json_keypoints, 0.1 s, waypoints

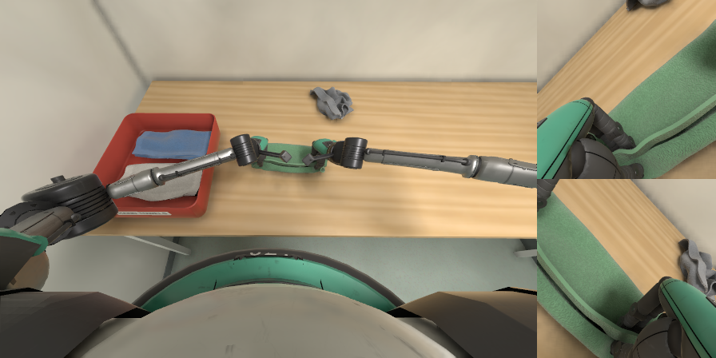R 460 -168 825, 3 -1 -100, 98 18 3, 3, tips 15 32 125, 22 49 125, 4 50 125, -13 47 122, -28 49 109. L 474 24 823, 5 0 -100, -98 19 -5, 6, tips 16 -29 125, 21 -49 125, 4 -50 125, -12 -47 122, -28 -49 109. Base. Head 0 57. Camera 92 0 1356, 49 0 -87, 0 -100 0
{"right": {"points": [455.8, -167.6, 944.8, 448.5, -170.3, 824.5, 470.9, -166.2, 825.2], "thumb": [15.4, 31.5, 124.8], "index": [22.1, 48.8, 125.2], "middle": [4.3, 49.8, 125.4], "ring": [-12.7, 47.0, 121.5], "little": [-27.7, 49.0, 109.0]}, "left": {"points": [468.5, 24.9, 943.1, 461.5, 26.9, 822.7, 486.6, 22.1, 823.9], "thumb": [15.8, -29.2, 125.2], "index": [20.9, -49.3, 125.2], "middle": [4.4, -50.3, 124.9], "ring": [-12.4, -47.1, 121.6], "little": [-27.9, -48.6, 109.4]}, "base": [0.0, 0.0, 0.000], "head": [-0.001, 0.999]}

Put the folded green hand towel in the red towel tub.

{"right": {"points": [461.3, -168.8, 960.6, 454.7, -171.5, 840.3, 474.4, -167.9, 840.9], "thumb": [16.4, 46.7, 120.8], "index": [20.5, 41.6, 122.5], "middle": [4.5, 46.3, 123.8], "ring": [-12.6, 47.7, 121.2], "little": [-27.0, 48.5, 108.7]}, "left": {"points": [473.4, 25.9, 958.3, 468.7, 27.6, 838.0, 489.0, 23.8, 838.9], "thumb": [16.3, -46.1, 120.4], "index": [20.1, -41.8, 122.2], "middle": [4.6, -47.0, 123.3], "ring": [-12.3, -47.5, 121.4], "little": [-27.8, -49.4, 109.4]}, "base": [0.0, -0.2, -0.001], "head": [0.015, 0.997]}
